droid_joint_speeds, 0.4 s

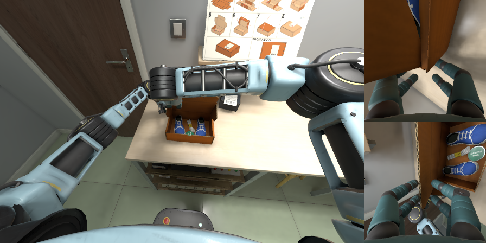R joints 109 4 -100 95 62 -83 -84, 534 68 258, 72 -2 -70, -70 2 -72, 24, tips 19 -20 131, 19 20 131, -19 20 131, -19 -18 131. L joints 63 16 -53 40 84 -65 -78, 669 102 53, 23 -57 -79, 2 81 -58, 29, tips 19 23 131, 19 -23 131, -19 -23 131, -19 22 131. Torso joints 679. Base. Camera 132 8 575, 64 6 -76, 9 -100 0

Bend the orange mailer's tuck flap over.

[0.00, 0.00, 0.00, 0.00, 0.00, 0.00, 0.00, 0.91, 0.000, 0.012, 0.000, 0.000, -0.014, 0.000, 0.000, -0.014, 0.000, 0.000, 0.017, 0.000, 0.00, 0.00, 0.00, 0.00, 0.00, 0.00, 0.00, 0.74, 0.000, 0.000, 0.000, 0.000, 0.000, 0.000, 0.000, 0.000, 0.000, 0.000, 0.000, 0.000, 0.000, 0.000, 0.000, 0.000]
